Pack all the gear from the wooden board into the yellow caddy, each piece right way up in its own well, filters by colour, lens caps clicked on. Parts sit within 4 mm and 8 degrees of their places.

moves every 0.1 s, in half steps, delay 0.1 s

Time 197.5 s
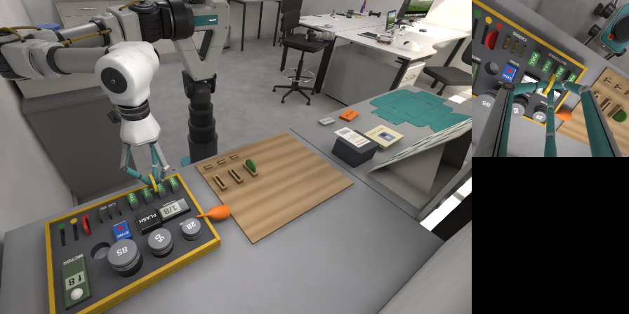C540 R444617363501600501584499554002t500488698i503503699m496503699e365553406

R359494422
R357494422
R359496422
R365504426
R379516433
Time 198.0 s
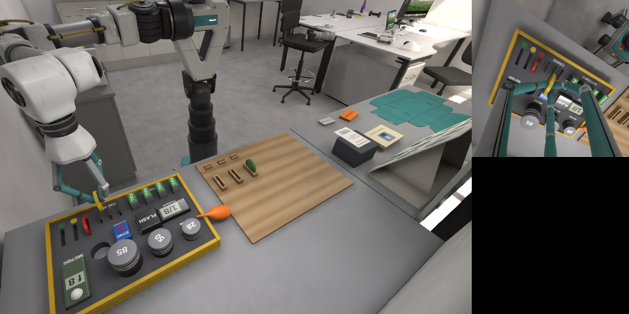C540 R415617346501600501584499554002t500488698i503503699m496503699e355551415

R411532453
R448548475
R478552490
R494550498
R500534502
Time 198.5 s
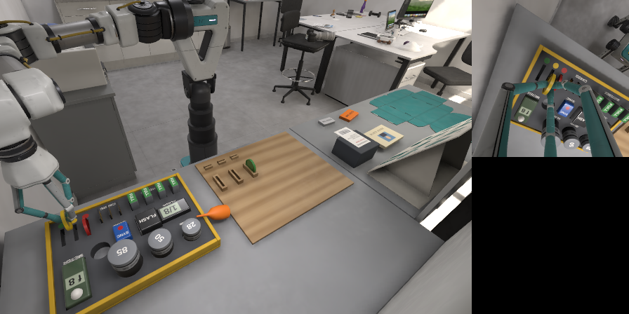C540 R401625338500600501584499554002t500488698i503503699m496503699e353551417

hold
hold
hold
hold
R502500502
R502504502500500498500
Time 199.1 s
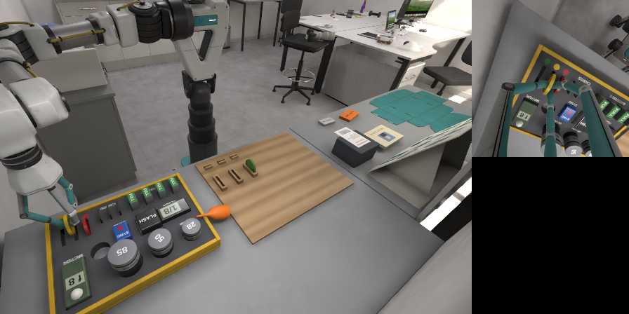C540 R401629338500600501584500554002t500488698i503503699m496503699e353552417

R504508502
R504510504
R504510504
R502510504
R502512504
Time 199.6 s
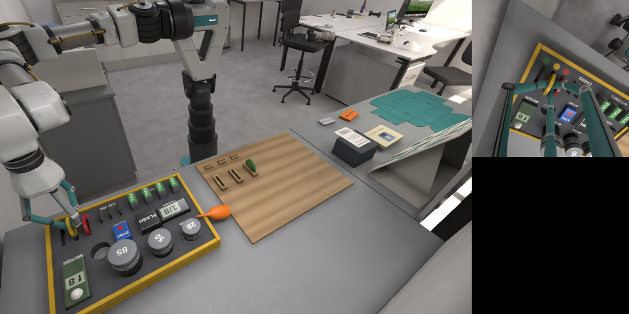C540 R401631338501600501584499554002t500488698i503503699m496503699e353553417

R500512502
R500512502
R500512502
R502512504
R502512504
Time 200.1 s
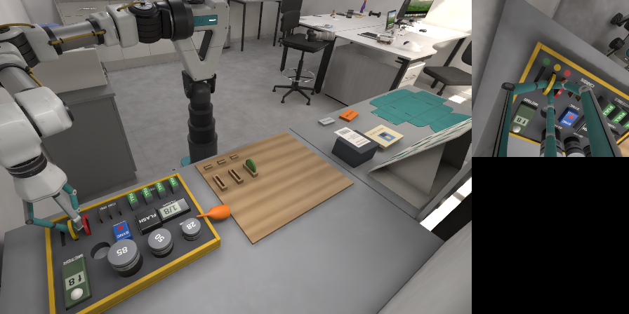C540 R401634338501600501584499553002t500488698i503503699m496503699e353553417

R502512504
R502512504
R500508504
R500504502
hold
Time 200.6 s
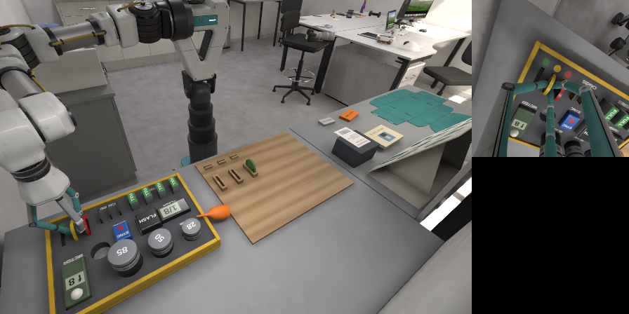C540 R401637338501600501584499554002t500488698i503503699m496503699e353554417

hold
hold
Rt500508498i490494496m510494496
R502498504t500499500i500500501m500500501
Ri501500500m499500500
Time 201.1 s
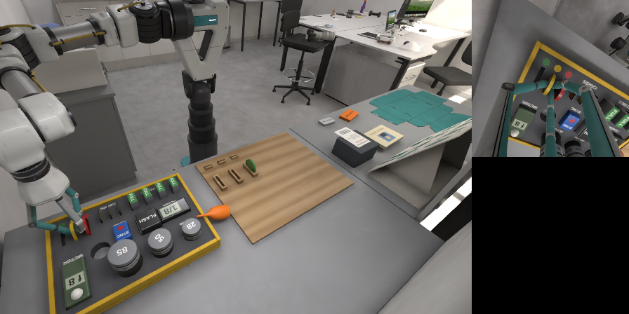C540 R401637338501600501584499553003t500487699i504504700m495504699e353554417

R502494504t500499500i501500500m499500500
R500480502t500499500i501501499m499500499
R500460502t500498499i502501499m498501499
R504442504t500496499i503502499m497501499
R512432512t500498500i502501500m498501500e500484498
